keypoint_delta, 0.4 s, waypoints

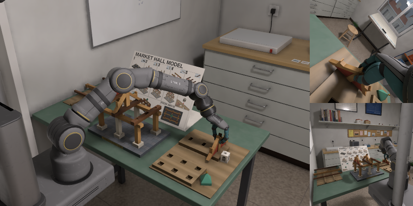R 255 728 1032, 0 100 0, 79 0 -61, 11, tips 13 26 105, 17 51 105, 3 50 106. Base. Camera 803, 0 48 88, 100 0 0

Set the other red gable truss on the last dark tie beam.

R500487500509501493491500507t501513495i500494497m500497498 B500500500
